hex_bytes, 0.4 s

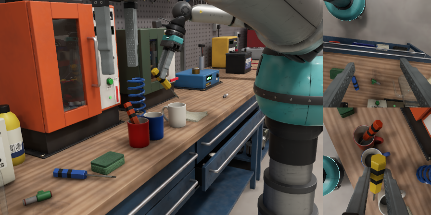R -10 164 1034, -36 92 -18, -48 -1 88, 22. L -69 57 498, 0 100 0, -33 0 -95, 80. Camera 384, -1 26 96, 100 4 0

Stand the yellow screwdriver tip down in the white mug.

6339DF6C576BB348F1FFF800800800800800800000
